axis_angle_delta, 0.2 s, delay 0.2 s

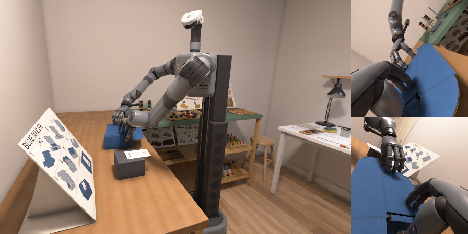R 479 -117 78, 12 36 -92, 49 79 37, 58, tips 17 12 124, 27 84 125, 6 88 125, -16 83 121. L 467 97 78, 31 -36 -88, -3 92 -39, 63, tips 17 -7 123, 27 -86 124, 6 -87 125, -16 -87 121. Base. Camera 521 1146 452, -30 -92 -25, -95 30 4

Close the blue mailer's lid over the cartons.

right position: 0.1 -0.8 1.1; rotation: -0.85 0.52 0.07 17.2; gripper: 6.4; thumb: 0.0 -0.6 0.0; index: 0.0 0.2 0.0; middle: 0.0 -0.2 -0.1; ring: 0.0 0.4 0.0
left position: 0.4 0.5 1.3; rotation: 0.96 0.13 0.26 17.8; gripper: 6.4; thumb: -0.1 0.0 0.0; index: 0.0 0.0 0.1; middle: 0.0 0.0 0.0; ring: 0.0 0.0 0.0
